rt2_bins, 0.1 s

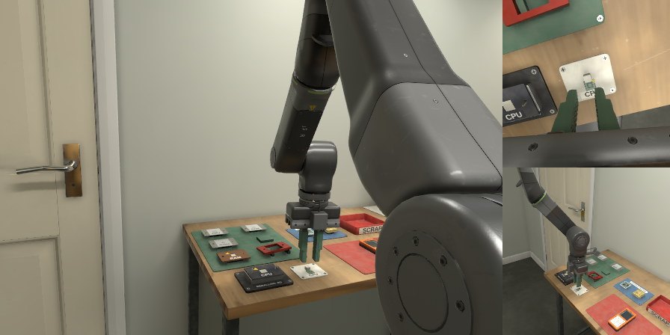R 553 -47 864, 0 1 -100, 5 -100 -1, 20. Camera -103 189 1177, 98 -14 -17, -14 -99 3

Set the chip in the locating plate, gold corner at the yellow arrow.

0 129 126 126 129 129 140 208
